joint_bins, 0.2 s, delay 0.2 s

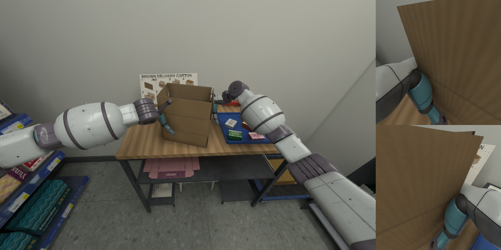R joints 82 31 -36 77 78 -76 1, 864 -139 90, -24 38 -89, 84 55 0, 119, tips 19 -45 129, 30 159 131, 5 160 131. L joints 102 44 -82 111 37 -74 112, 803 88 91, 23 -40 -89, -85 -53 2, 119, tips 18 45 129, 30 -160 130, 6 -160 131. Torso joints 429. Base. Camera 229 -6 534, 79 -4 -62, -6 -100 0

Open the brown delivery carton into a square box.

129 125 125 130 129 125 120 255 129 128 128 128 128 128 128 128 128 131 116 125 121 128 114 139 255 129 127 129 128 128 128 128 128 128 128 128 128 128
